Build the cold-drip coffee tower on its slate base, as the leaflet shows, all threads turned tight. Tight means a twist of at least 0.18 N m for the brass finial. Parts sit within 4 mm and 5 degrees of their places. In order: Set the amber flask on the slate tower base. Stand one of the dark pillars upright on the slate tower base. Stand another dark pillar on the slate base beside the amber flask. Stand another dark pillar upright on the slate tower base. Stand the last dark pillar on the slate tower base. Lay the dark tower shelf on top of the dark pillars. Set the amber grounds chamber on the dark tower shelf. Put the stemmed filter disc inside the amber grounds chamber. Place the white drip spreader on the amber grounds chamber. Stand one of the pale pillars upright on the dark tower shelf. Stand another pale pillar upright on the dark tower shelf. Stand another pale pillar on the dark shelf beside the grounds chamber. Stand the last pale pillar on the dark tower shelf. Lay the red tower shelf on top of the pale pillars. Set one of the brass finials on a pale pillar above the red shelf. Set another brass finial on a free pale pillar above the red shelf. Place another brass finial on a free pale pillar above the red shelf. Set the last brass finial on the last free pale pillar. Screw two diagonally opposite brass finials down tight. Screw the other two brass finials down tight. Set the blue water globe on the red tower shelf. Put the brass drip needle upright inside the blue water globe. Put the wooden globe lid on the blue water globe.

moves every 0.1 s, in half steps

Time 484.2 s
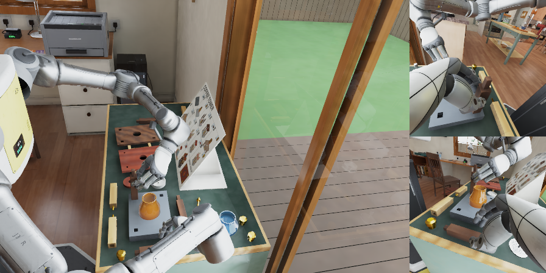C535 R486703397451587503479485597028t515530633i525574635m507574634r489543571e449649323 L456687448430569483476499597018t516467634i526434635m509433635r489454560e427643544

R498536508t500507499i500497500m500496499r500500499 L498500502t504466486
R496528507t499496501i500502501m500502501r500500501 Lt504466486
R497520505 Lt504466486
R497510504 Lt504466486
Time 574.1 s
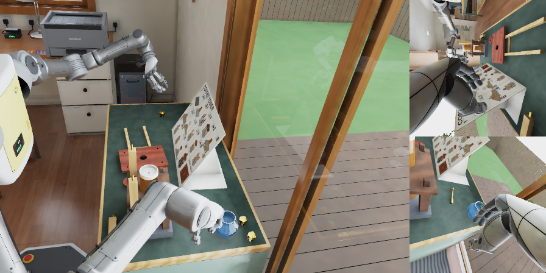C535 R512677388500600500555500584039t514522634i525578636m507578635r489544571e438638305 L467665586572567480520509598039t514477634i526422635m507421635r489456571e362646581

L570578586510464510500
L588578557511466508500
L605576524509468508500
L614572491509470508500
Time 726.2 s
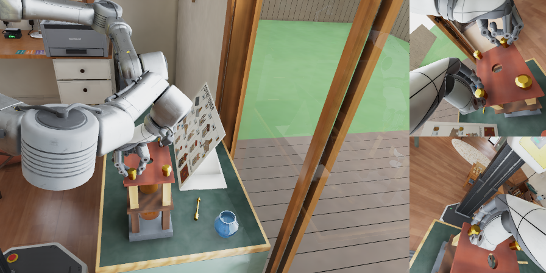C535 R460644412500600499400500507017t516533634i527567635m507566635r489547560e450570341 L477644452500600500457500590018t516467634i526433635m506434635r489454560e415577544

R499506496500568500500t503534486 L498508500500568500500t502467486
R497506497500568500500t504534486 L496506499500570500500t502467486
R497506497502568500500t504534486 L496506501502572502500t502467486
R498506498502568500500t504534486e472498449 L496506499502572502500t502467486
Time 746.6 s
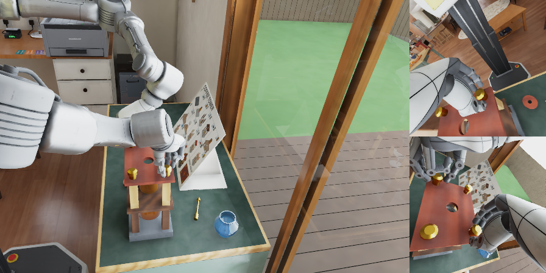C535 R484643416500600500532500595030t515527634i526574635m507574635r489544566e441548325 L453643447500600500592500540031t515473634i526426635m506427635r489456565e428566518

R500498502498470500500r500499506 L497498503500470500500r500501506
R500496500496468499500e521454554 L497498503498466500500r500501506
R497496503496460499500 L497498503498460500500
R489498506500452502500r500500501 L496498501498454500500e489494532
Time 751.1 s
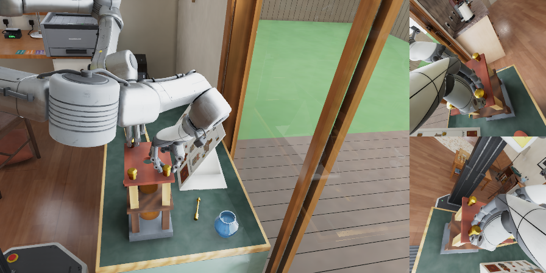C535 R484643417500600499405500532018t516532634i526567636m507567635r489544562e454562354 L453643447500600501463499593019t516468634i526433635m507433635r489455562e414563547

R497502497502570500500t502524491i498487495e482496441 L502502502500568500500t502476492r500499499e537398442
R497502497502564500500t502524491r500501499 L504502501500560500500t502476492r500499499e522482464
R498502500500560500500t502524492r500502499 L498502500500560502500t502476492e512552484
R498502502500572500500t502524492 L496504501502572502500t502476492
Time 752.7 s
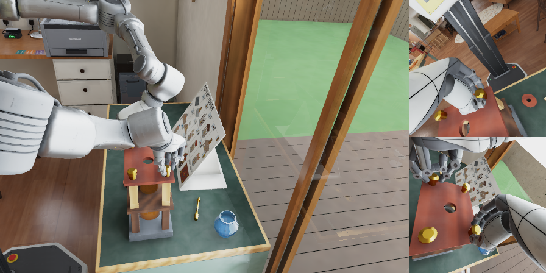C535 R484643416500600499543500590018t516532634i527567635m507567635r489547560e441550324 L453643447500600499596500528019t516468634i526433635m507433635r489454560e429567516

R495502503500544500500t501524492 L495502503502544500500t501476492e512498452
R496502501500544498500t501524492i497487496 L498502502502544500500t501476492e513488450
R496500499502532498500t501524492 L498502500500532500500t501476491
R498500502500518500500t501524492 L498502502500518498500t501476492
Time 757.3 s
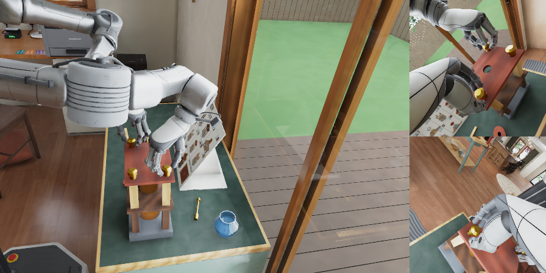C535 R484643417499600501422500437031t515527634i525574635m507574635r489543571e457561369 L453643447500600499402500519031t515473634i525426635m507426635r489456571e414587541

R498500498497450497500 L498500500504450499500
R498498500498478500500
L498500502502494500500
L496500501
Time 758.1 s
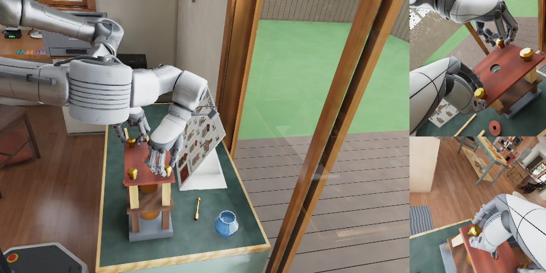C535 R484643417500600500438500421026t515529634i525571636m507572635r489543571e457561370 L453643447500600500400500496026t515471634i525429635m507429635r489456571e415592535

Rt501503500i500495500m500496500 Lt501497500i500505500m500505500
Rt500499500i500494500m500496500 L498500500t500497500i500502500m500505500
Ri500499499m500496500 Lt500499500i500501500m500501500
R498498500500502500500i500500499m500495500 L498500500500502500500t501489497i499505498m500504497r500500498
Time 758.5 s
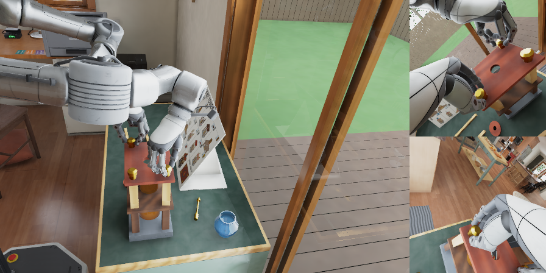C535 R484643416500600500438500421023t515529634i526567636m507568635r489543571e457561370 L454643447500600500400500496022t515470634i526431636m507432636r489456571e415592535

R498500500500504500500t500505499i499495499m500499499 L498500500500504500500t502480494i499509497m499508496r500500497
R498500502500518500500t501515497i499490498m500495498r500500498 L498502500500518500500t501483495i499508497r500500497
R498502502500536500500t502519495i499489497m500493496r500500497e501506506 L498502500500536500500t501483495i499509497m500509497r500500497e491476531
R498502500500562500500t501518495r500500497 L498504502500562500500t501482495m500509497r500500497
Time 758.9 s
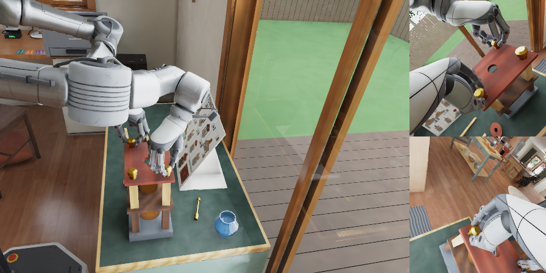C535 R484643416500600500428500430019t515531634i526566636m507566635r489543569e457562370 L453643447500600500400500509019t516468634i526432635m506433635r489456568e415589538

R498502500500588500500t502519495i498488497m499492497r500500497 L498502502500588500500t502479493i498510497m500510496r500500497
R498502498500604500500t502521493i497487496m499491496r500500497e497510467 L498502502500604502500t502477492i498511496m499511495r500499497e481428559
R498502498500610500500t502524492i497486495m499490496r500500497 L498504502498608502500t502476492i498512496r500499497e496404540
R498502498502604500500t502525492i497486495m500490496r500501497 L498502500498602502500t502477492r500499497
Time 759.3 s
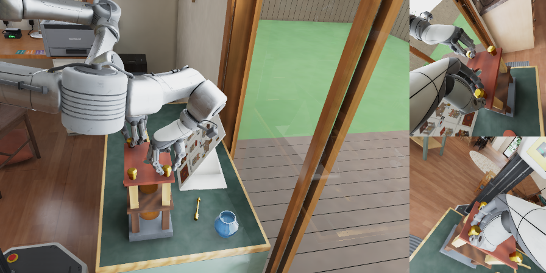C535 R484643417500600499400500492018t515531634i527566636m506565634r489544565e456562362 L453643447500600501429499570018t516468633i526433635m506433634r489455564e412575548

R498502498502592500500t502525492r500501497 L498502500498592502500t502477492m500511496r500499497
R499502496502582500500t502525492r500501497e486496440 L496502499498582502500t502477492
R499502496502568500500t502525492 L500502502498564502500t502477492r500499498
R498502498502554498500t502525492r500501498 L503502503500548500500t502477492r500499499e534404426
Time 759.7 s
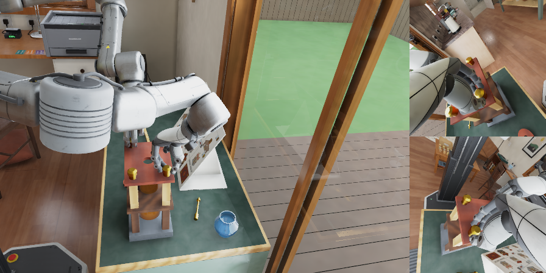C535 R484643417500600499413500549018t515531634i527565636m507565634r489545562e453561349 L453643447500600500480500598018t516467633i526433635m506433635r489454561e419547540

R497502497502546498500t502525492i496485495 L504502501500542498500t501477492e517486467
R496502499500542500500t502525492r500502499 L496502499500542500500t501477492e505554503
R498502502500542500500t502525491 L494502501500542502500t501477492
R498502502500560500500t502525491 L497502503502560500500t501477492
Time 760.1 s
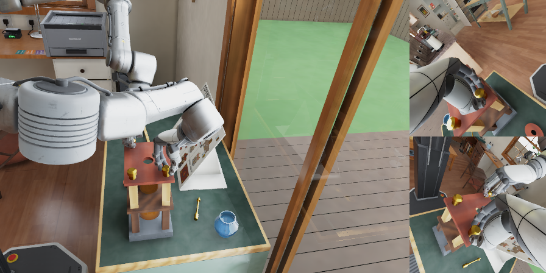C535 R484643417500600499432501573018t515531634i526566636m507565635r489547560e451559341 L454643447501600500510500600018t516467633i526433635m506433635r489454560e420550538

R497502497500586498500t502525491e474466441 L496502501502586500500t501477492
R497502495500596498500t502525491 L495502497502596502500t501477492
R497502495502590498500t502525491e480438469 L497502497500590502500t501477492
R498502498502580498500t502525492i497484494 L498500500500580502500t501477492
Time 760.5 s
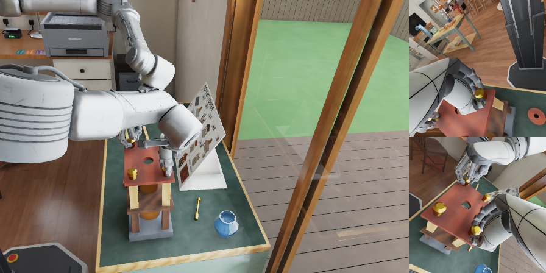C535 R484643416500600499488501599018t515531634i526566636m507566635r489547560e446549331 L454643447501600500566500576018t516467633i526433635m506433635r489454560e424563530

R498502500500562498500t502524492 L498500502502562500500t501477492e523516439
R496502499500546498500t502524492m499491496e501444523 L498502502502546500500t501477492
R494502501500536500500t502525491 L498502502502538500500t501477492
R490502500502534500500t502525491 L498500502502536500500t501477492
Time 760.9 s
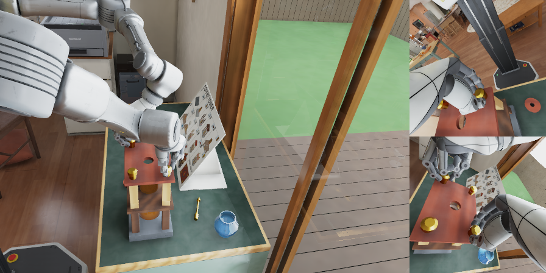C535 R485643417500600499525501597018t515531634i526566636m506565635r489547560e444538333 L454643447500600499589500546018t516467633i526433635m506433635r489454560e428565520

R492502498502534500500t502525491 L498500500502534500500t501477492
R495502497500536498500t502525492 L496500499502534500500t501477492
R496502501498540498500t502524492 L496500501502540498500t501477492
R496502501500546498500t502524492 L497502503500546498500t501477492e512502453
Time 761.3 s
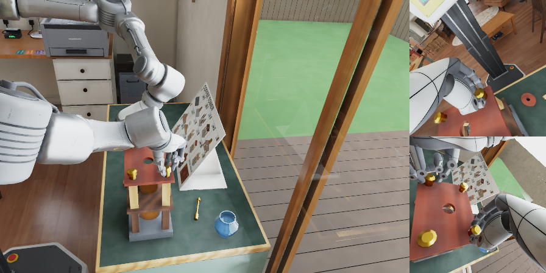C535 R484643416500600499549501587018t515531634i526566636m506565634r489547560e440553322 L453643447500600500598500522018t516467633i526433635m506433635r489454560e430566514

R496502501500542498500t502524492 L497502503500542500500t501477492
R496500499500530500500t502524492 L498500502502528500500t501477492e507494467
R498500502500516500500t502524492m501491497 L498500502502514500500t501477492
Rt501524492 Lt501477492
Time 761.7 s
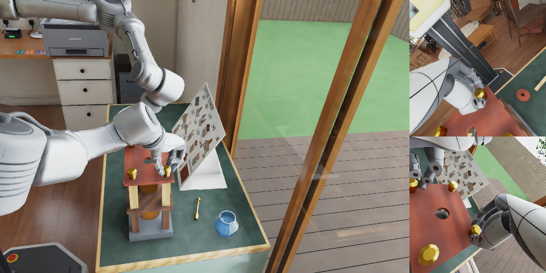C535 R484643416500600500567500574018t515531634i526566636m506565635r489547560e439560320 L454643447500600500600500501018t516467633i526433635m506433635r489454560e431564509

R496500501t501522493i498485494m500493497 Lt501477492
Rt501524492i497484494m499491496 Lt501477492
Rt501523492 Lt501478493m500511496
R496500501t500511497i498493498m500496499 L498500502500500498500t500489497i499506498m500505498
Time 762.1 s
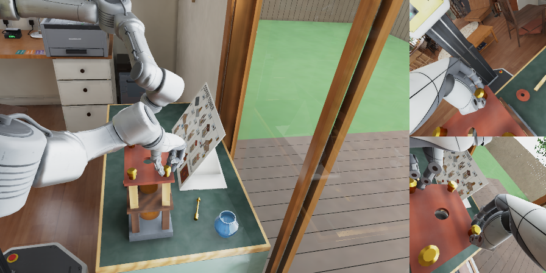C535 R484643416500600500567500574018t515531634i526566636m506565635r489547560e439561320 L454643447499600500600501500018t516467633i526433635m507433635r489454560e431564508

Rt500499500i501500500m501500500 L496500501t500500499i500499500m499500500
R497498503i500501500m501501500 L496500501500498498500t500501500m500499500
R497498503500496500500 L496498501500496500500i500499500
R497498503500486500500t500500499i499501500m500501500 L498496502500486500500t500500501i500499500m500499500e499498504
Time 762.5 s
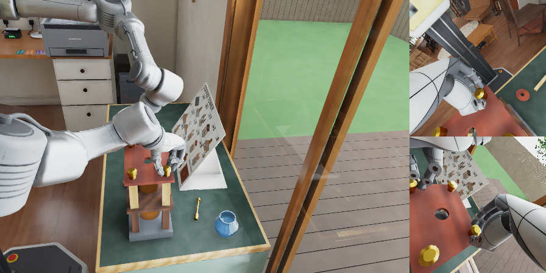C535 R484643416500600500567500575022t515529634i526568636m507567635r489547560e439560320 L453643447500600500600500501022t515470634i526431635m507432635r489454560e431564509

R498496502500470498500t500499500i500501500m500502500e508464512 L498496502500472500500t500501500i500499500m500498500
R496496501500464498500t499495500i500506500m500506500r500499501 L498496502500466500500t500503500i500497500m500496500
R496496501500468500500i500508499m500508500r500498505 L495498503500468500500m500497500
R495496503498474502500t500498500i499506499m500505500r500497507 L495496503500472500500t500501500m500497500r500501502
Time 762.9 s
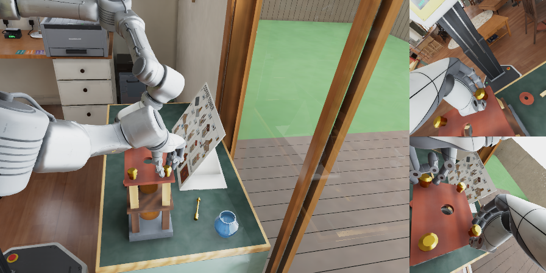C535 R484643416500600500549500587031t514526634i526573636m507573635r489546562e440553322 L453643447500600501598500522028t515472634i527428635m506428635r489454560e430563513

R498498502498476500500t500501500i500502499r500498507 L498498502498474500500i499499500m500498500r500502505e497498514
R498498502500476500500t500502500i500499500m500499500r500499506 L498498502498476500500i499499500r500503507
R498498502500474500500 L498498502500476500500r500502507
R495498503500474500500e524432562 L496498501500476500500t500501500i500499500r500501506
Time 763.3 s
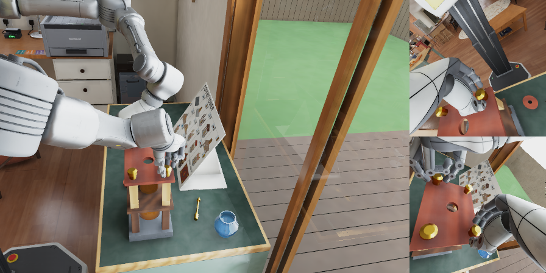C535 R484643416500600500532500595031t515527634i526575635m507574635r489544570e443543328 L453643447500600501592500539029t515472634i526427635m506426635r489457567e429562518

R500498500498476500500r500500501e522434568 L497498503498474500500
R500498500498476500500 L497498503498474500500
R495498505498466500500e509526506 L497498503500466500500
R488498508498452500500 L496498501500456500500
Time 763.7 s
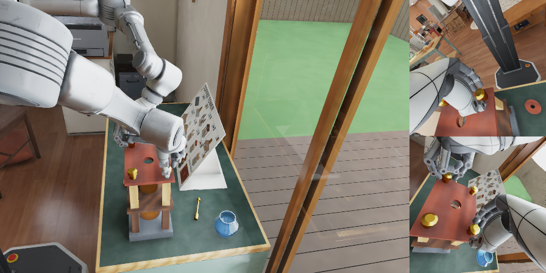C535 R485643417501600500513500599031t515527634i526574635m507574635r489544571e445537335 L453643447500600500582500557031t515473634i526426635m506426635r489457571e427562523

R490498500498446502500 L496500499500448500500
R494498499500444502500 L496500499498446500500e483488543
R496498501500428502500 L498498502498430498500
R497498503500408502500 L499498506500408498500e475446550
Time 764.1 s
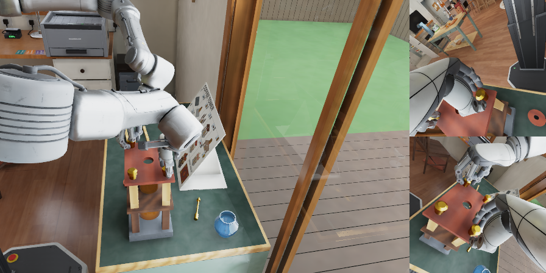C535 R484643416501600500470500595031t515527634i526574635m507574635r489544571e446552332 L453643447500600501551499586031t515473634i526426635m506426635r489457571e424558532

R495498505500414502500 L497498505498416500500
R495498503500440500500 L495496503498442500500e492444507
R496500499498460500500 L496498499498462498500
R499500496498466500500 L497498497500468498500
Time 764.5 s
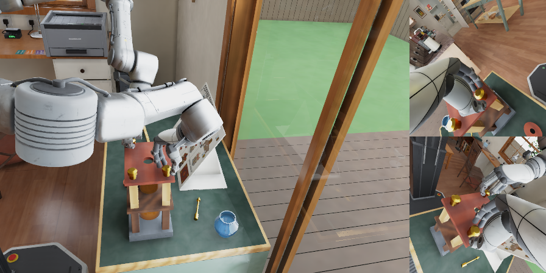C535 R484643417500600501430500571031t515527634i526574635m507574635r489544571e450560341 L454643447500600500506500600031t515473634i526426635m506426635r489457571e421544535

R498500498498466500500 L500500500500466498500
R498498500498466500500e514508542 L498498502500468500500e506446464
R496498501498464500500 L490498500498468502500e489522530
R497498503498452500500 L486502499498454502500e469626598
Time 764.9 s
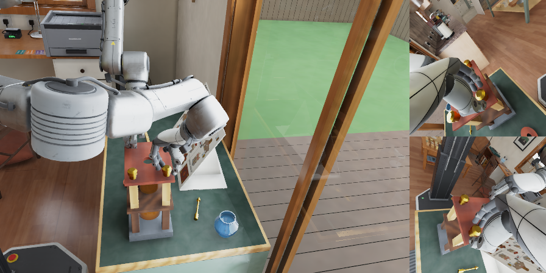C535 R484643416500600501414500551031t515527634i526574635m507574635r489544571e453561347 L454643446499600501484499599031t515473634i526426635m506426635r489457571e421537533

R496498507498440500500 L493502505498438498500e460660600
R496498507498432500500 L500498508501428496500
R498498502498416500500e515496581 L502498502500416498500
R497500495498400500500 L500500498500400498500
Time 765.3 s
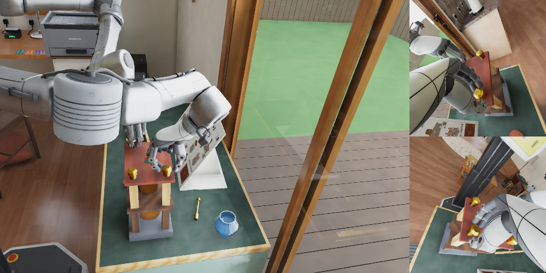C535 R484643417500600501400500503031t515527634i526574635m507574635r489544571e456562359 L453643448499600501438499579031t515473634i526426635m506426635r489457571e414566548

R499496496498390498500e511498574 L500498498500390498500
R496498499498390498500 L498498498500388498500
R498498500496406499500e503494542 L498498500500406498500e524558438
R498498500496428499500 L498498500503428497500
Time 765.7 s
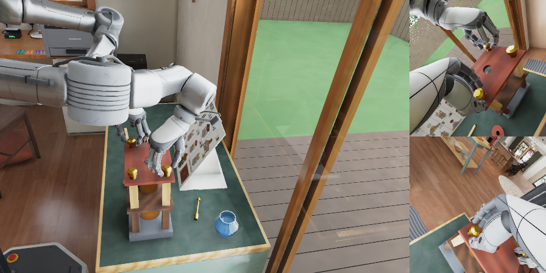C535 R484643417500600500424500435031t515527634i526574635m507574635r489544571e457561369 L453643447499600499401499516031t515473634i526426635m506426635r489457571e415584540

R498498500498456498500 L498498500504456499500
hold
R498498500 L498500502502496500500
R498498502500500500500
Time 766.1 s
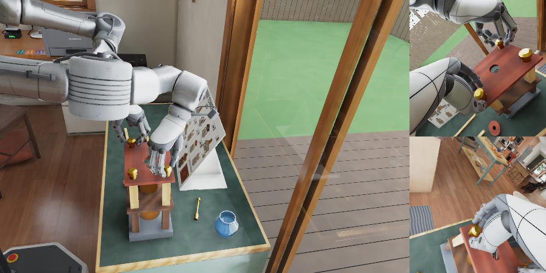C535 R484643416500600500438500421031t515527634i526574635m507574635r489544571e457560370 L453643447500600500400500497031t515473634i526426635m506426635r489457571e417587535

hold
R496498501
hold
Re500514502
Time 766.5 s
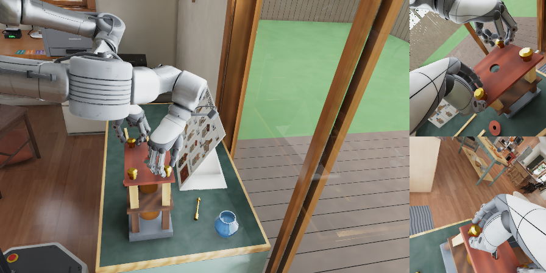C535 R484643417500600500438500421031t515527634i526574635m507574635r489544571e457560370 L453643447500600500400500497031t515473634i526426635m506426635r489457571e417587535

Re498528498
Re497540493 L498498500m500501500
Rt500503500i500496500m500496500e497538495 Lt501497500i500503500m500504500
Rt501504500m500495500 L498498500t501496500i500504500m500505500
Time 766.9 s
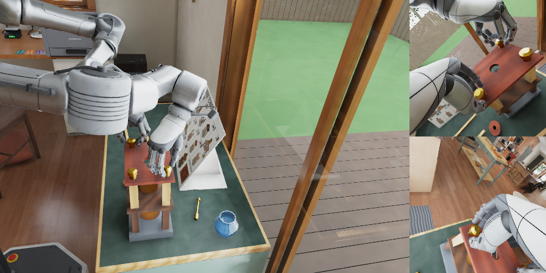C535 R484643417500600500438500421029t515527634i526573635m507573635r489544571e457566368 L453643447500600500400500497029t515473634i526427635m506428635r489457571e417587535

R498496500i500495500m500495500e499516504 Lm500505500
Rt500503500i500495500m500495500 Lt500497500i500504500m500505500
Rt500503500i500495500m500495500 Lt500497501i500504501m501500500
R496498499500502500500t500499500i500499500m500499500 L498498500500502500500t500502500i500504500m500500499
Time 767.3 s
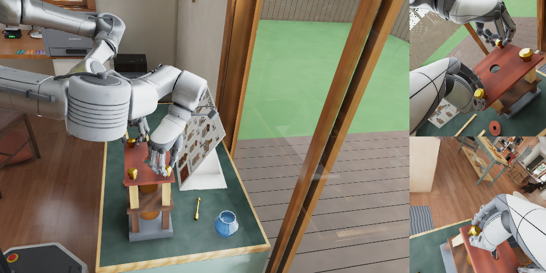C535 R484643417500600500438500421022t515530634i526568636m507568636r489544571e456568368 L453643447500600500400500497022t515470634i526431636m507431636r489457571e417587535

Rt501510498i499496499m500496498r500500499 Lt500498500i500501500m500503499
R498500502500504500500t502520494i498492497m499492496r500500497 L498502502500504500500t501488497i499504498m499508497r500499499
R498502502500518500500t503526491i498489496m499489495 L496502501500518500500t502480494i498507497m500510496r500500497
R498504502500538500500t502524492r500500497 L496504501500538500500t502481494i498508497r500500497
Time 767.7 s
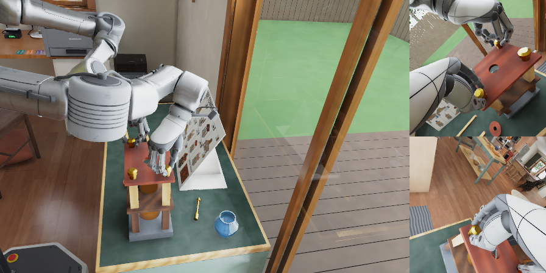C535 R484643417500600500434500425019t516532634i526567635m506567635r489544569e456568368 L453643447500600500400500503020t515468634i526432635m506432635r489456570e417586536

R498504500500566500500t502524492i498487496m500488495r500500497 L498504500500564500500t502480493i499509497m500511496r500500497e481466549
R496504499500592500500t502524492r500500497 L498502502500590500500t502478493i499510497m499512496r500500497
R498504500500606500500t502524492r500500497e495510464 L498502502500604500500t502476492i498511497r500500497e480422555
R498502500502610500500t502524492r500501497 L498504500498608502500t502477492m499513495r500499497
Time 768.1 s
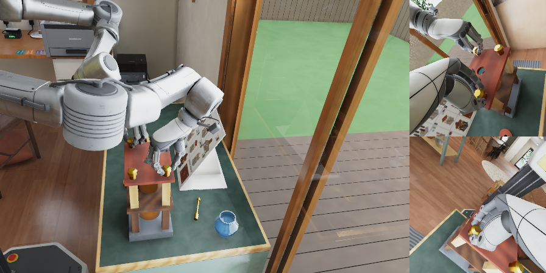C535 R484643417501600499403500474018t516532634i526567635m507567635r489544565e456570363 L453643447500600501418500557019t516468634i526433635m506433635r489457566e413576546

R498502498502604500500t502524492r500501497 L498504500498602502500t502477492r500499497
R497502497502594500500t502524492r500501497e486502434 L496504499498592502500t502476492m500512495r500499497
R498502498502582500500t502524492 L496504499498580502500t502476492i499511496r500499497e546334418
R498502498502558500500t502524492r500501498 L498502500500556502500t501476491e544344397
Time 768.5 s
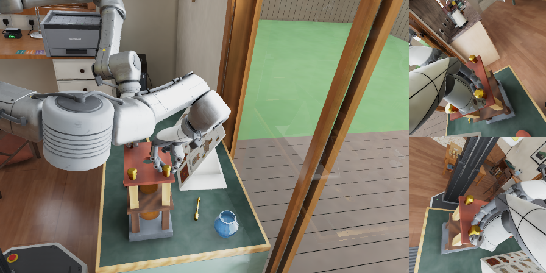C535 R484643417500600499409501540018t516532634i526567635m507567635r489545561e453569349 L453643447500600500472500596018t516468634i525433635m506433635r489455562e418549541

R498502498502536500500t502524492 L505502503502532500500t501476492r500499499e529390412
R496502499502524500500t502524492r500502499 L503502505500522500500t501476492r500499499
R496502501500522500500t502524492 L498502502500520500500t501476492e509494479
R496502501500522500500t502524492 L492502498502522500500t501476492
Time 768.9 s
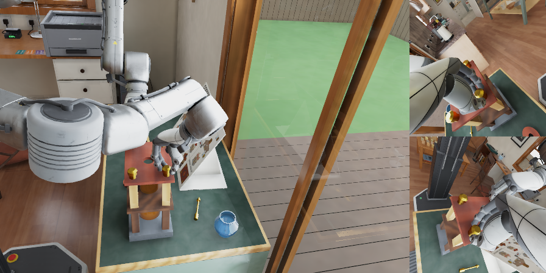C535 R484643416500600500419500559018t516532634i526567635m507567635r489547560e451569344 L454643447501600500491500600018t516468634i526433635m506433635r489454560e422534529

R498502502500522500500t502525492 L494502501502522500500t501476492
R498502502500522500500t502524492 L495502503500522500500t501476492
R496502499500524500500t502525492 L496502501500522500500t501476492
R496502499502524500500t502524492 L496502499500522502500t501476492
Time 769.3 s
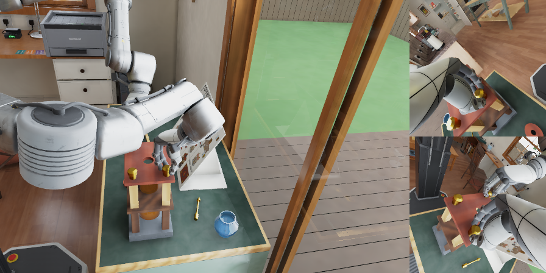C535 R484643417500600499430501571018t516532634i526567635m507567635r489547560e449568339 L454643447501600500507500600018t516468634i526433635m506433635r489454560e421545535

R496502499502536500500t502525492 L496502499502536500500t501476492
R498504500500566498500t502525492e478484450 L498502502502568500500t501476492e515576485
R498504500500592500500t502525492 L498502502500592502500t501476492
R497502497500596500500t501524492 L497502497500594502500t501476492e530560437
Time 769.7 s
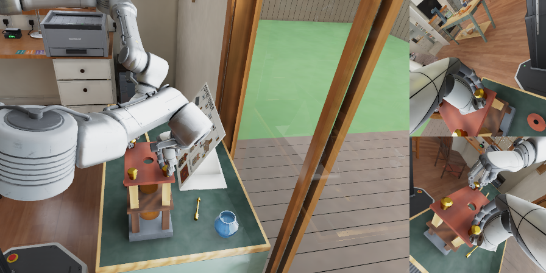C535 R484643417500600499466501594018t516532634i526567635m507567635r489547560e445564329 L454643447501600500548500588018t516468634i526433635m506433635r489454560e423558533

R497504497500590498500t501524492 L497502497500588502500t501476492
R496504499502582498500t501524492 L496500499502582500500t501476492
R494504501502576500500t501524492e471536461 L496502501502578500500t500476492e527518422
R493504503502574500500t501524492e464596460 L498502500502576500500t500476492
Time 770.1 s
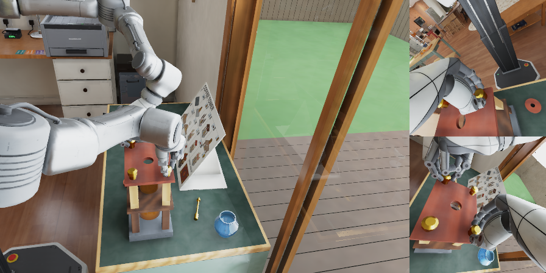C535 R484643417499600498525502597018t516532634i526567635m507567635r489547560e439561321 L453644447501600499589500546018t516468634i526433635m506433635r489454560e428563520

R494502501502570498500t501525491e464612470 L498500500502568500500t500476492
R496502501503560497500t501525491 L496500499502560500500t500476492
R496502501500544498500t501525491 L496500501502542500500t500476492
R497502503500526498500t501524492 L495500503502526500500t500476492
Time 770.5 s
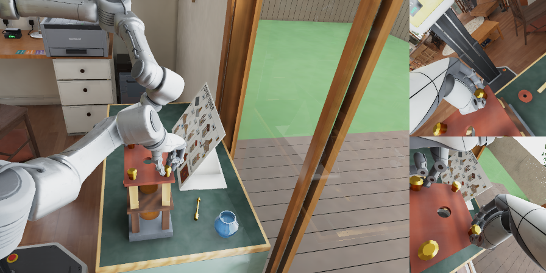C535 R484643416500600500563500578018t516532634i526567635m507567635r489547560e434578316 L453643447500600499600500506018t516468634i526433635m506433635r489454560e431564510

R497502503500514498500t501524492 L497502503t500476492
Rt501524492 L498500502500506500500t500476492
Rt501524492 L498500502500502500500t500476492
Rt501524492m499489496 Lt500476492
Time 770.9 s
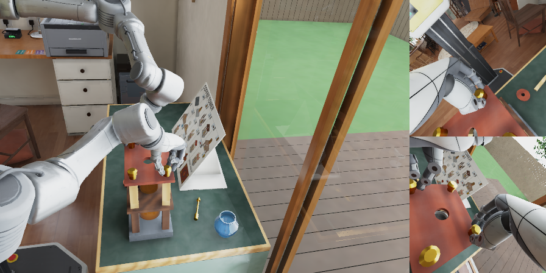C535 R484643416501600500567500574018t516532634i526567635m507567635r489547560e433580316 L454643447500600500600500500018t516468634i526433635m506433635r489454560e431564508

Rt501521493i498489496m500491496 Lt500480493i498509497m500510496
R495502503500498502500t500509498i499496499m500496499 Lt500491498i499504499m500504499
Rt500499500i500501500m501500500 L495502503502500498500t500501500i500499500m499500500
L495500503502498498500m500499500
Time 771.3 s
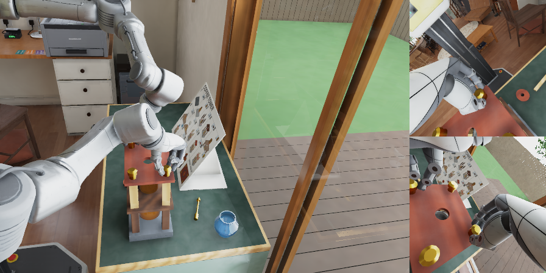C535 R484643416500600500567500574021t515531634i526568635m507568635r489547560e433580317 L453644447500600500600500500021t515470634i526432635m506432635r489454560e431564508

R496498501500496500500i500501500m500501500 L498498502500496500500i500499500
R496496501500484498500t500500499i500501500m500501500 L498496500500484500500t500500499i500499500m500499500
R498496502500468498500t500498500i500502500m500502500 L498496502500468500500t500501500i500498500m500498500e496498520
R496498501498446500500t499496500i500505500m500506499r500499502e520442510 L496496501500446500500t499504500i500496500m500496500
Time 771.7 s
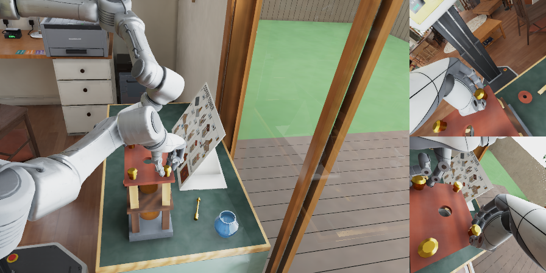C535 R484644416500600500554500584024t515529634i526570635m507570635r489547560e434577316 L454643447500600501599500517024t515471634i526430635m506430635r489454560e431564511

R496498501498428502500r500497506 L497496503498428500500m500497500
R500496502498420500500t500499500i499503500r500497507 L497496503498420500500t500501500m500497500r500501503
R502496502500418500500m500501501r500498507 L497498505498418500500i500499500r500501506e477494571
R499494504500418500500r500499505e529510545 L497498503498418500500i500499500m501498500r500501507
